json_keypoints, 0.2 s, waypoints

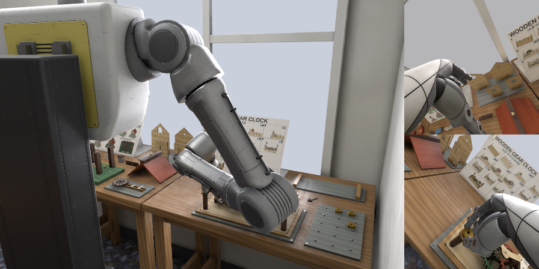R 405 -190 94, 5 1 -100, 99 11 5, 12, tips 16 35 134, 27 67 136, 6 61 135, -11 46 60. L 649 201 370, 0 0 -100, -100 0 0, 104, tips 9 10 133, 25 -112 135, 6 -113 135, -11 -113 131. Base. Camera -565 -525 607, 90 32 -29, 33 -94 -2
{"right": {"points": [398.6, -190.7, 214.0, 388.5, -191.7, 93.4, 420.8, -188.1, 95.0], "thumb": [16.1, 35.3, 133.5], "index": [26.8, 66.6, 135.6], "middle": [6.4, 61.3, 134.6], "ring": [-10.7, 46.2, 59.9]}, "left": {"points": [649.1, 200.4, 490.1, 587.0, 200.6, 370.2, 710.7, 200.7, 370.0], "thumb": [8.8, 9.9, 133.1], "index": [24.9, -112.5, 134.8], "middle": [6.5, -112.5, 135.3], "ring": [-11.4, -113.2, 131.3]}, "base": [0.0, 0.0, 0.000]}

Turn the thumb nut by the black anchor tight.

{"right": {"points": [399.5, -188.1, 212.5, 395.4, -188.2, 92.1, 415.7, -185.9, 93.1], "thumb": [16.1, 36.1, 133.5], "index": [26.9, 66.8, 135.6], "middle": [5.4, 61.3, 134.7], "ring": [-10.6, 44.7, 61.5]}, "left": {"points": [649.2, 201.2, 489.8, 587.2, 201.2, 369.9, 710.9, 201.3, 369.7]}, "base": [-0.2, 0.8, 0.001]}
